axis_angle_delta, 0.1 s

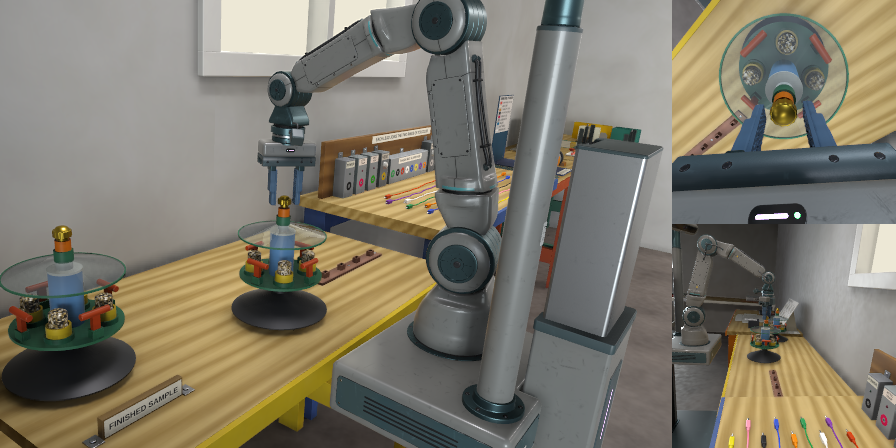R 466 14 264, 1 0 -100, 53 85 0, 40. Base. Camera -296 884 570, 56 -78 -29, -80 -60 7

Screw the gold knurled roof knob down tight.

position: 0.1 -0.1 0.0; rotation: 0.00 0.00 1.00 13.5
base: 0.0 0.0 0.0
